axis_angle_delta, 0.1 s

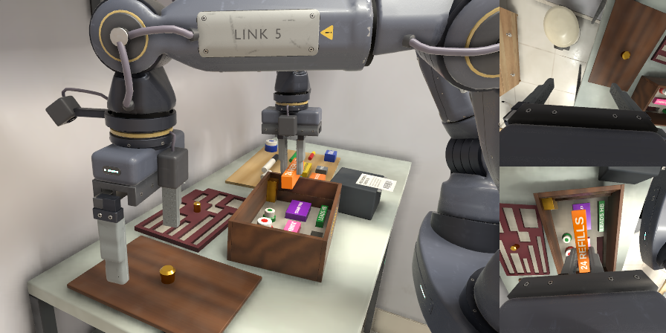R 456 -10 146, -10 1 -100, -99 6 10, 21. L 562 379 177, 0 0 -100, 0 -100 0, 110. Base. Camera 361 717 416, 23 -91 -35, -96 -26 5

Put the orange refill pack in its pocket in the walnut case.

right position: -2.4 4.7 -0.2; rotation: 0.22 0.98 0.00 1.0; gripper: 1.8
left position: 0.0 0.0 0.0; rotation: 0.27 -0.96 0.00 0.1
base: 0.0 0.0 0.0
